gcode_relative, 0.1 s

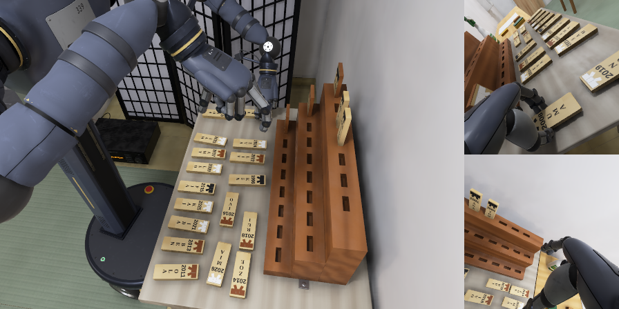R 540 -102 1205, 0 -1 -100, 100 0 0, 96, tips 15 -12 123, 24 105 124, 6 106 125, -10 40 67, -21 39 59. L 460 334 815, -1 -2 -100, -21 98 -1, 31, tips 15 -23 124, 24 -69 125, 6 -69 125, -10 -40 64, -21 -39 58. Base. Camera 708 -489 1585, -27 60 -76, 93 36 -5

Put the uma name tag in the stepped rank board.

T2 G91 G1 X0.3 Y0.0 Z2.9 A0.1 B-0.8 C0.0 S15.3
T2 M100 (ring) 0.0 0.0 -1.7
T2 M100 (little) 0.5 -0.5 -1.4
